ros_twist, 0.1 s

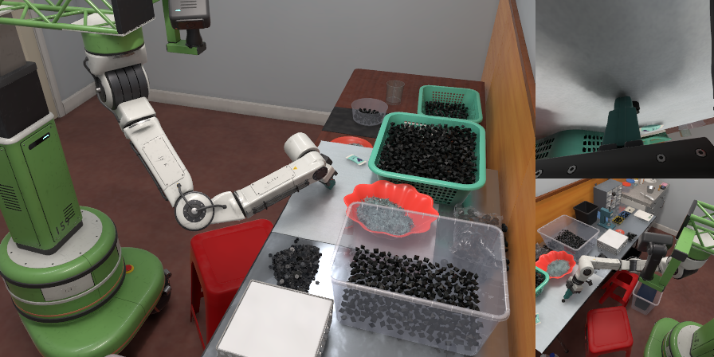R 826 252 742, 27 54 -80, -89 46 1, 0. Camera 1076 -983 1606, -29 78 -56, 94 33 -2

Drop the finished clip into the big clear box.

twist: {linear: {x: -0.013, y: 0.006, z: 0.022}, angular: {x: 0.00, y: 0.00, z: 0.00}}
gripper: {position: 0.024}
